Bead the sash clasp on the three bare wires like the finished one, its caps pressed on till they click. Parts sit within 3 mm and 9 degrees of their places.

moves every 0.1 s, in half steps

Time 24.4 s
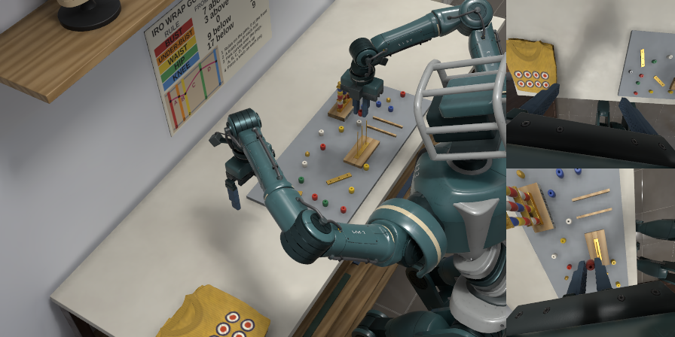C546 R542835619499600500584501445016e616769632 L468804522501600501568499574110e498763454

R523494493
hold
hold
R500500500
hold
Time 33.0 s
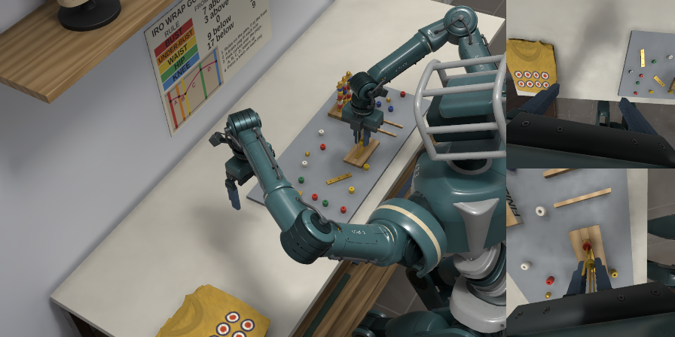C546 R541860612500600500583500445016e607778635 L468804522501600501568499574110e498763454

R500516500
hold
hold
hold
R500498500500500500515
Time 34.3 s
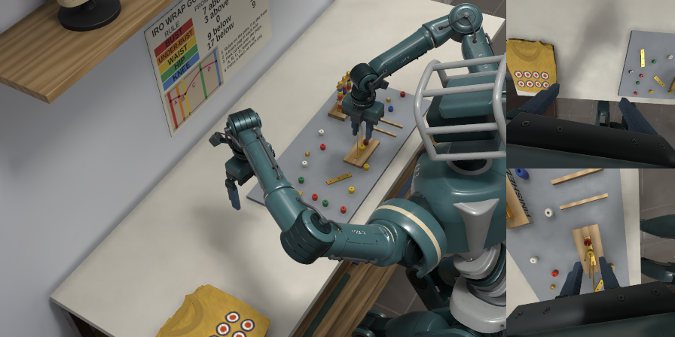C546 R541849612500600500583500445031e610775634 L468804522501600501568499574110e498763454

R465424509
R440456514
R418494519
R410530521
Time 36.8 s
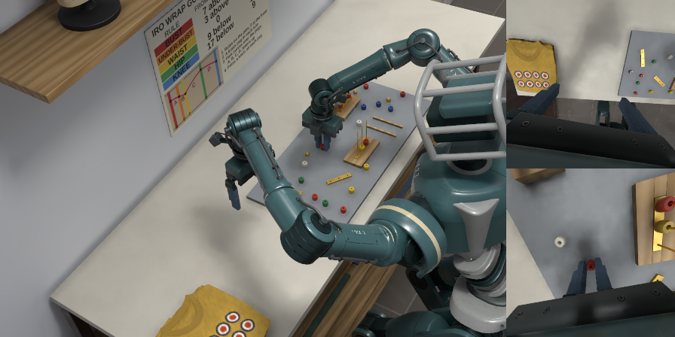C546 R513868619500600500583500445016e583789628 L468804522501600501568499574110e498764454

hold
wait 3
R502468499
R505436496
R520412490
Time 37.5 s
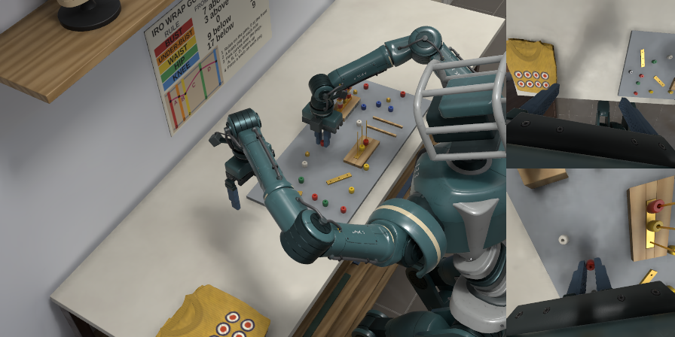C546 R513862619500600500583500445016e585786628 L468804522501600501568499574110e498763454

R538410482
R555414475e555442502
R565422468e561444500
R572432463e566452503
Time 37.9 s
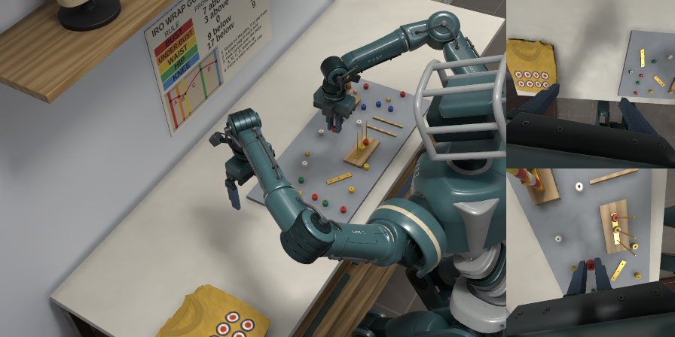C546 R524844613499600501583501445016e596774629 L468804522501600501568499574110e498763454

R576442462e566462503
R566460469e556472504
R549478477e539484503
R526494488
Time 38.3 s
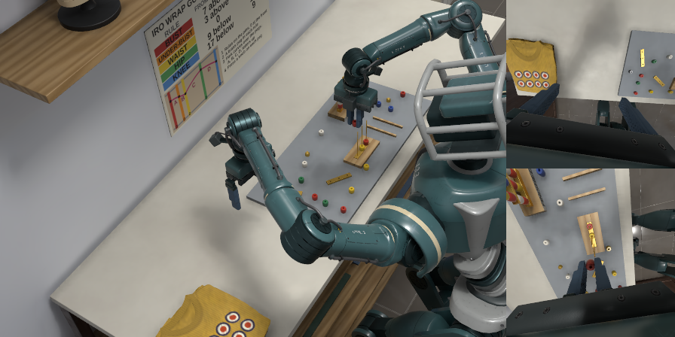C546 R537835607499600500583501445016e607768629 L468804522501600501568499574110e498763454

R509500495
hold
hold
hold
R500516500
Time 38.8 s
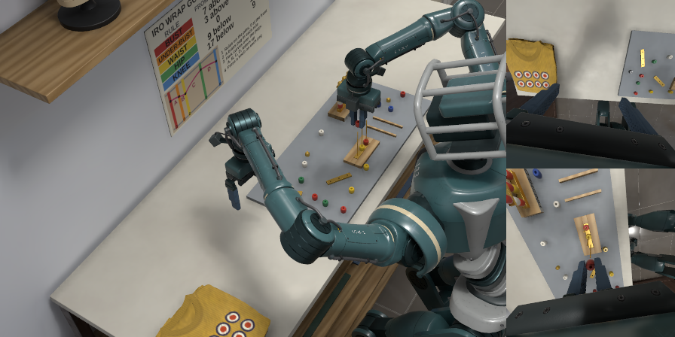C546 R538835606500600500583500445016e608768629 L468804522501600501568499574110e498763454

R500534500
R500536500
R498532501
R498548501
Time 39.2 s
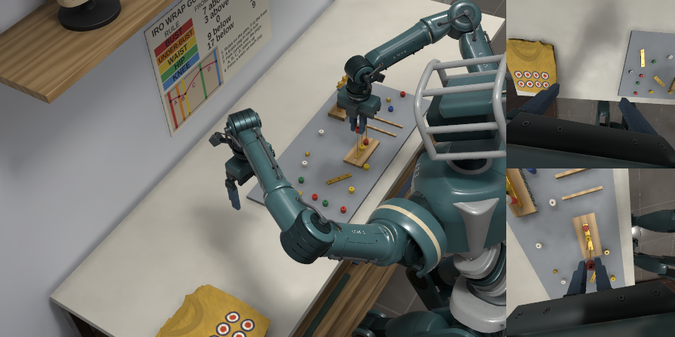C546 R538841606500600500583500445016e607770631 L468804522501600501568499574110e498763454

R500570500
R500586500e480526508
R500584500
R500562500
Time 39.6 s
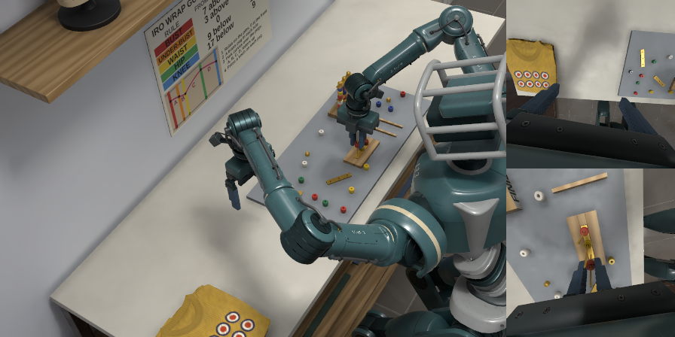C546 R538857606500600500583500445016e603776633 L468804522501600501568499574110e498763454

R500536500
R500514500
R500504500
hold
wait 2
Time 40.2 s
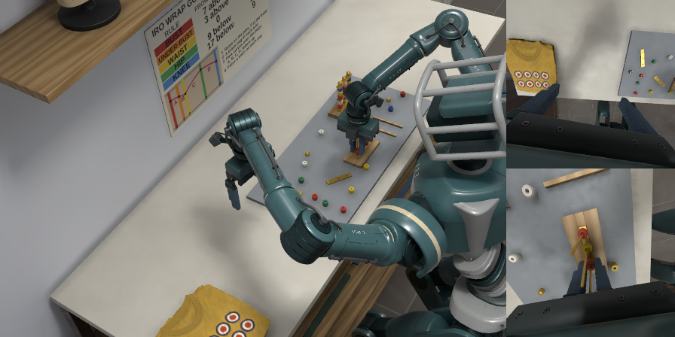C546 R538862606500600500583500445016e601778633 L468804522501600501568499574110e498763454

R500500500500500500515
hold
hold
hold
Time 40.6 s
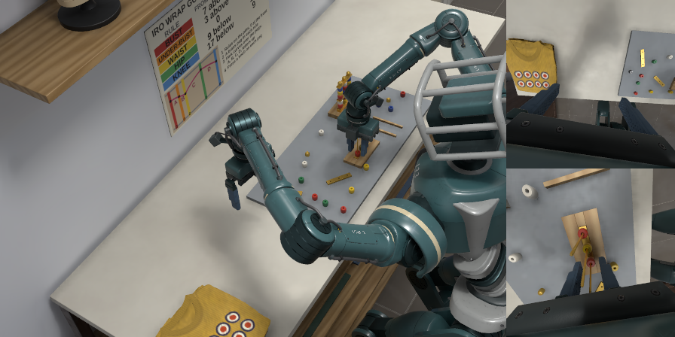C546 R538862606500600500583500445031e601778633 L468804522501600501568499574110e498763454

R500494500
R500466500
R500434500
R500408500
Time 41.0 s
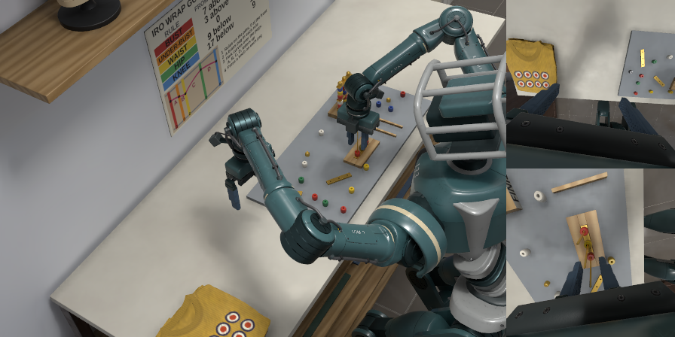C546 R538853606500600500583500445031e603776633 L468804522501600501568499574110e498763454

R497400503e522462483
R477418526e504474484
R453446552
R436486572
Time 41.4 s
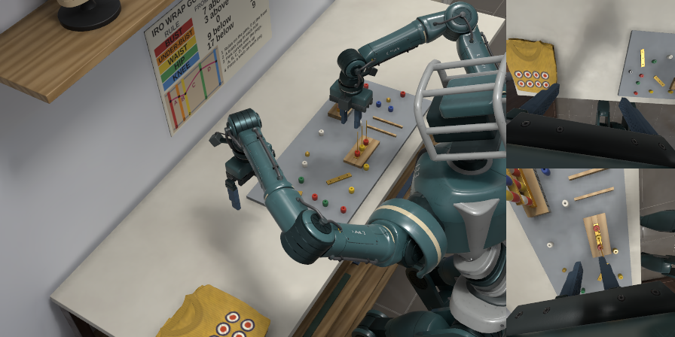C546 R533839611500600500583500445031e605771630 L468804521501600501568499574110e498763454

R428516578
R430540578
R434556572
R445574561e447550497
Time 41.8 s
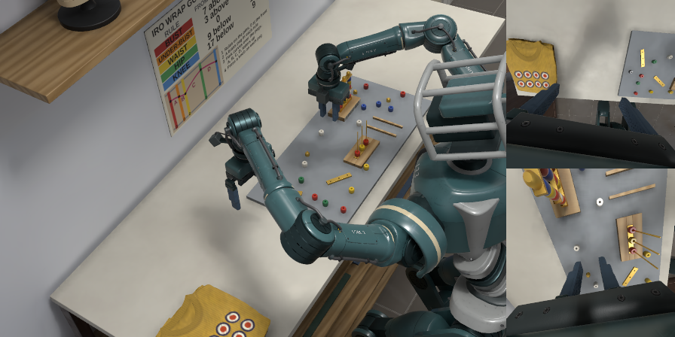C546 R518847629500600499583499445031e593780630 L468804522500600501568499574110e498763454

R456586549e453552497
R473580529e469544501
R488564514
R497534503
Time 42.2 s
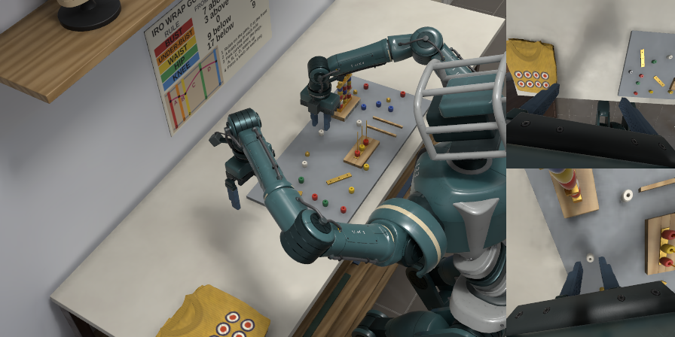C546 R513861634500600500583500445031e586789630 L468804522500600501568499574110e498763454

R498512501
hold
hold
hold
R502518499
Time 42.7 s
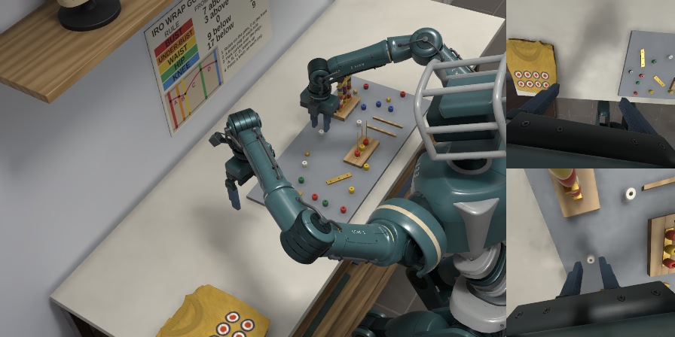C546 R513862634500600500583500445031e586790630 L468804522501600501568499574110e498763454

R500534500
R500534500
R498520501
R500508500
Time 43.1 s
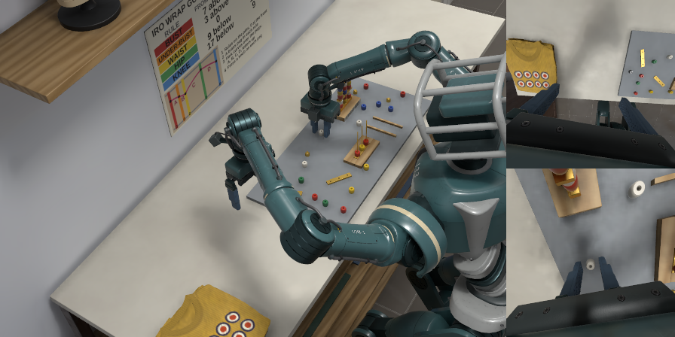C546 R513868634500600500583500445031e585792631 L468804522501600501568499574110e498763454

hold
hold
R500498500500500500469
hold
R500500500
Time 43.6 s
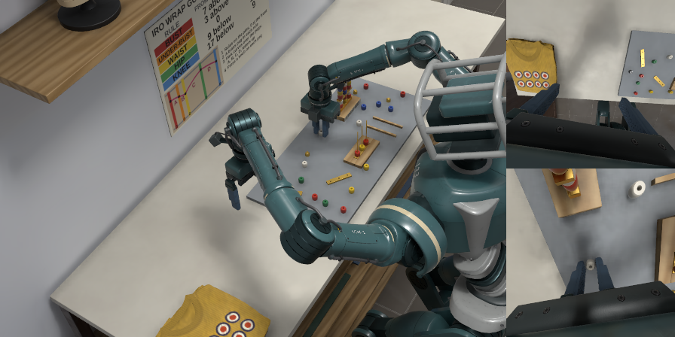C546 R513868634500600500583500445017e585792631 L468804522501600501568499574110e498763454

hold
hold
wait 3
R502474499
R509446495
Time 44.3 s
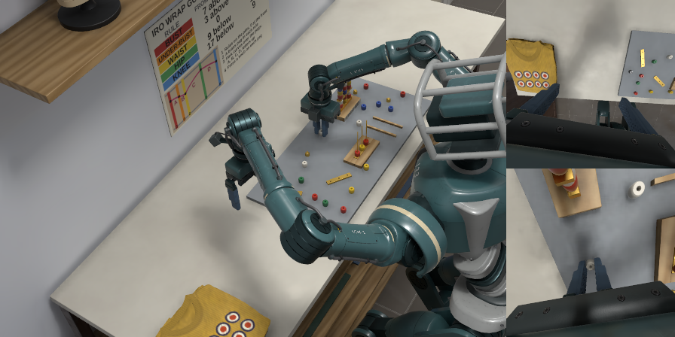C546 R513866634500600500583500445016e585792631 L468804522501600501568499574110e498763454

R527426486
R547426477
R560428469e561444507
R567436465e564448506
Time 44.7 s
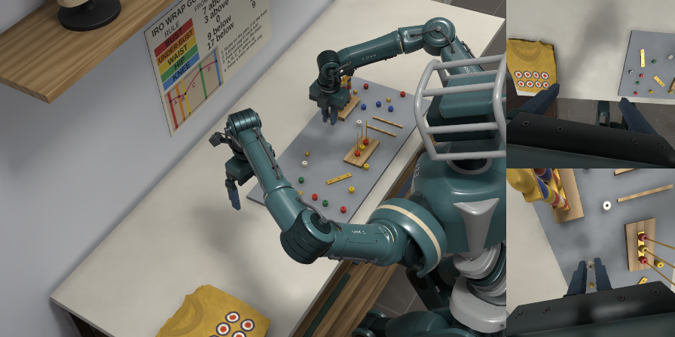C546 R521851630499600500583501445016e595782632 L468804522501600501568499574110e498763454

R572440463e568454504
R574444463e570462504
R574450463e570468502
R571454464
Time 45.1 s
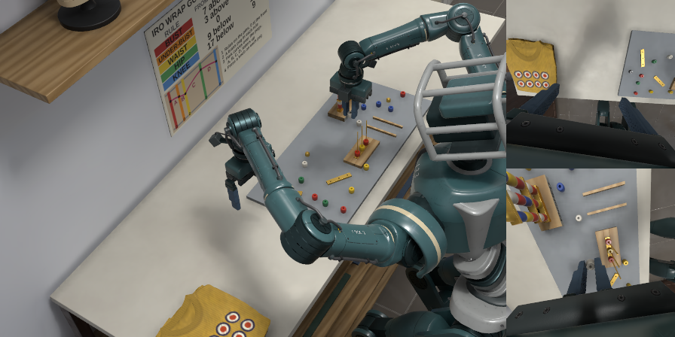C546 R536840622499600500583501445016e609773633 L468804522501600501568499574110e498764454

R560466469
R542482479
R522494489
hold
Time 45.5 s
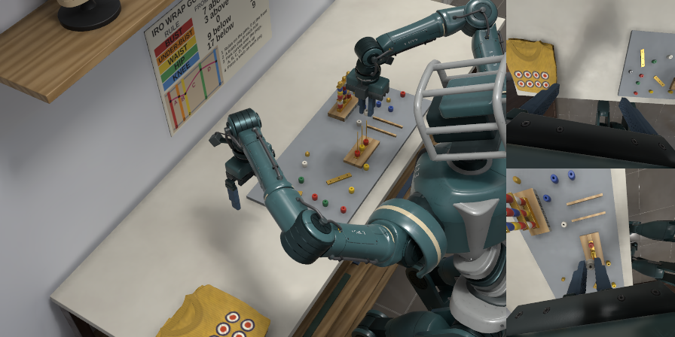C546 R545835617500600500583500445016e618771633 L468804522501600501568499574110e498764454

R500500500
hold
hold
R500516500
R500534500
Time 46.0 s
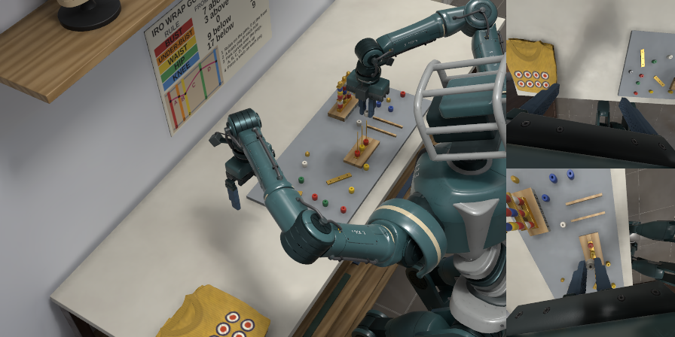C546 R545837617500600500583500445016e618771633 L468804522501600501568499574110e498764454

R500538500
R500532500
R500546500e491510505
R500566500e488516508
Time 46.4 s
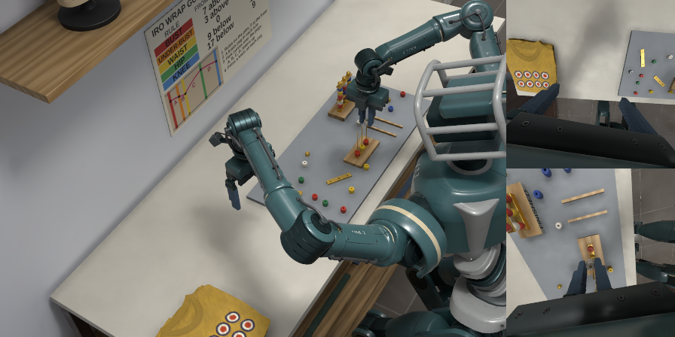C546 R545846617500600500583500445016e616774635 L468804522501600501568499574110e498763454

R500578500e483524512
R500578500e483528512
R500558500
R500534500
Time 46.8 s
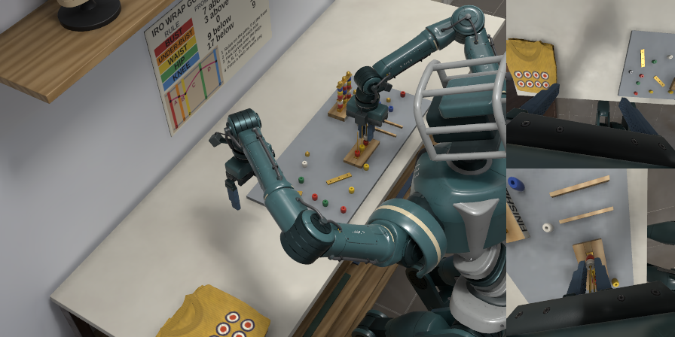C546 R545859617500600500583500445016e613779637 L468804522501600501568499574110e498764454

R500512500
hold
hold
R500500500500500500515
hold
